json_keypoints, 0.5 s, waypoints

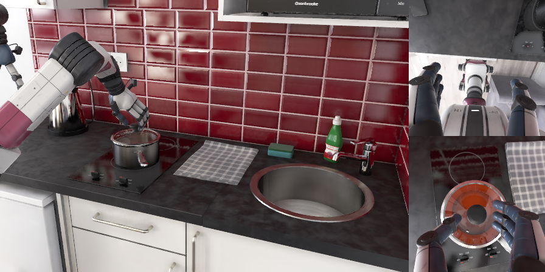R 686 -325 158, 44 -12 -89, -7 -99 10, 58, tips 0 -39 145, 23 37 147, 0 37 146, -23 37 147. L 460 11 296, 0 0 -100, 0 -100 0, 126, tips 0 76 145, 23 -74 147, 0 -74 147, -23 -74 147. Camera -440 -1010 587, 88 32 -35, 35 -94 2
{"right": {"points": [633.8, -310.4, 265.1, 689.1, -285.8, 154.3, 683.8, -363.7, 162.2], "thumb": [0.0, -38.9, 144.7], "index": [23.0, 37.3, 146.6], "middle": [0.0, 37.3, 146.3], "ring": [-23.0, 37.1, 146.8]}, "left": {"points": [459.7, 11.0, 415.5, 459.9, -62.1, 295.6, 460.0, 84.0, 295.5], "thumb": [0.0, 75.7, 144.9], "index": [23.0, -74.0, 146.6], "middle": [0.0, -74.0, 146.6], "ring": [-23.0, -74.0, 146.6]}}

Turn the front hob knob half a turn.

{"right": {"points": [610.3, -306.5, 291.7, 655.8, -284.8, 178.7, 662.9, -344.8, 186.4], "thumb": [0.0, -32.3, 144.8], "index": [23.0, 30.6, 146.8], "middle": [0.0, 31.1, 146.4], "ring": [-23.0, 29.4, 147.0]}, "left": {"points": [460.0, 10.9, 415.4, 460.1, -62.1, 295.4, 460.2, 84.0, 295.3]}}
